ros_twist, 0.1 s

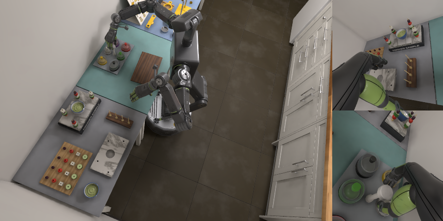R 553 -207 127, -1 0 -100, 41 91 0, 38, tips 15 20 125, 23 73 125, 7 73 125, -10 40 66, -22 39 59. L 292 368 387, 0 -1 -100, -98 -19 0, 96, tips 15 12 123, 21 -106 124, 4 -106 125, -13 -107 122, -28 -104 102. Base. Camera 278 1006 1593, -11 -41 -91, -99 -2 12

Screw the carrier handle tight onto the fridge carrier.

right_twist: {linear: {x: 0.001, y: -0.010, z: -0.006}, angular: {x: 0.02, y: -0.01, z: 1.95}}
right_gripper: {position: 0.038}
right_thumb: {thumb_x: 0.000, thumb_y: 0.000, thumb_z: 0.000}
right_index: {index_x: 0.000, index_y: 0.000, index_z: 0.000}
right_middle: {middle_x: 0.000, middle_y: 0.000, middle_z: 0.000}
right_ring: {ring_x: 0.000, ring_y: 0.000, ring_z: 0.000}
right_little: {little_x: 0.000, little_y: 0.000, little_z: 0.000}
left_twist: {linear: {x: 0.000, y: 0.000, z: 0.000}, angular: {x: 0.00, y: 0.00, z: 0.00}}
left_gripper: {position: 0.096}
left_thumb: {thumb_x: 0.000, thumb_y: 0.000, thumb_z: 0.000}
left_index: {index_x: 0.000, index_y: 0.000, index_z: 0.000}
left_middle: {middle_x: 0.000, middle_y: 0.000, middle_z: 0.000}
left_ring: {ring_x: 0.000, ring_y: 0.000, ring_z: 0.000}
left_little: {little_x: 0.000, little_y: 0.000, little_z: 0.000}
cmd_vel: {linear: {x: 0.000, y: 0.000}, angular: {z: 0.00}}
